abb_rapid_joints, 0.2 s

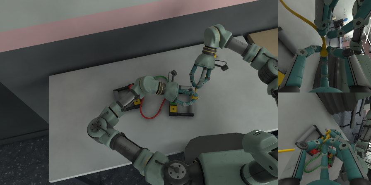R joints 97 7 -88 58 -86 128 86, 460 41 168, -63 34 -70, -10 86 51, 8, tips 0 -13 146, 9 6 146, -11 6 147. L joints 70 53 -69 111 -58 62 -70, 412 67 147, -19 -93 -33, 11 -35 93, 14, tips 0 14 145, 14 -9 145, -13 -8 145. Torso joints 299. Base. Camera -56 301 1044, 50 2 -86, -8 -99 -7
T_ROB_R: MoveAbsJ [96.6,7.4,-88.0,57.5,-86.0,127.7,85.6], vmax, fine, tool0;
T_ROB_R: g_MoveTo 8.3;
T_ROB_R: Set_thumb [0.0,-13.0,146.3];
T_ROB_R: Set_index [9.2,5.6,146.0];
T_ROB_R: Set_middle [-11.1,6.4,146.6];
T_ROB_L: MoveAbsJ [70.1,53.5,-69.2,111.4,-57.9,62.4,-69.7], vmax, fine, tool0;
T_ROB_L: g_MoveTo 14.4;
T_ROB_L: Set_thumb [0.0,13.8,144.7];
T_ROB_L: Set_index [14.0,-8.6,145.3];
T_ROB_L: Set_middle [-13.3,-7.8,144.7];
Set_torso [298.6];
Set_base [0.0,0.0,0.0];

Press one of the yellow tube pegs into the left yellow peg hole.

T_ROB_R: g_MoveTo 15.7;
T_ROB_R: Set_thumb [0.0,-16.7,146.5];
T_ROB_R: Set_index [13.3,7.8,146.4];
T_ROB_R: Set_middle [-13.6,7.7,146.7];
T_ROB_L: g_MoveTo 30.9;
T_ROB_L: Set_thumb [0.0,-16.7,122.5];
T_ROB_L: Set_index [-23.8,13.3,109.5];
T_ROB_L: Set_middle [23.5,13.4,111.7];
